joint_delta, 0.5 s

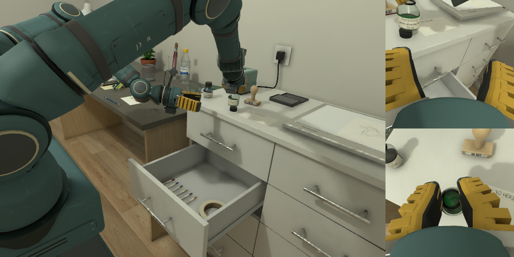R joints -4 55 9 79 -45 5 11, 770 -4 431, 66 39 -64, 51 -86 0, 17. L joints 35 61 39 116 -43 -36 -31, 616 24 398, 71 -68 -16, -68 -73 6, 73. Torso joints 55. Camera 58 -566 692, 61 67 -44, 75 -66 3

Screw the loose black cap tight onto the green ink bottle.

R557391538726465417445490 L515625510408310471535499
